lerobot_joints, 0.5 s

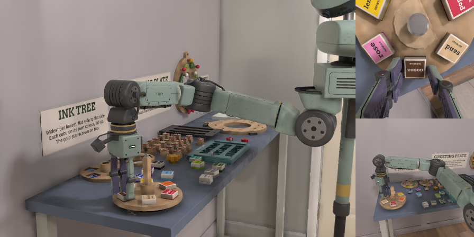R joints 15 101 -85 83 -79 96 25, 734 265 53, 0 0 -100, -70 72 0, 42. Torso joints 560. Camera 445 1316 450, 14 -97 -19, -99 -14 0
{"j1.pos": 15.0, "j2.pos": 101.2, "j3.pos": -84.7, "j4.pos": 83.3, "j5.pos": -79.4, "j6.pos": 96.4, "j7.pos": 25.1, "grip.pos": 35, "t1.pos": 560.3}

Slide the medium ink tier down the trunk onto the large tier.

{"j1.pos": 21.3, "j2.pos": 102.3, "j3.pos": -81.9, "j4.pos": 80.1, "j5.pos": -79.1, "j6.pos": 99.8, "j7.pos": 16.3, "grip.pos": 35, "t1.pos": 560.5}
